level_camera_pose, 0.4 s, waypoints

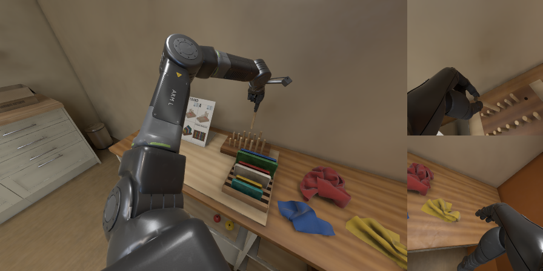R 529 299 1, 0 100 0, 86 0 51, 96, tips 15 -12 123, 21 106 124, 4 106 125, -13 107 122, -28 104 102. L 261 304 634, 2 100 5, -42 5 -90, 0, tips 15 -37 124, 16 -58 125, 7 -45 63, -11 -43 56, -22 -42 51. Base. Head 60 36. Camera 612, -1 59 80, 100 2 0
R632575250500600500586500551096t500500500i500500500m500500500r500500500l500500500 L565576409502600505458505410000t500500500i500500500m500500500r500500500l500500500 B500500500 E500500

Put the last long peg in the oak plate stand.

L587581406503600505451506413000t501486495i502513495l501501501
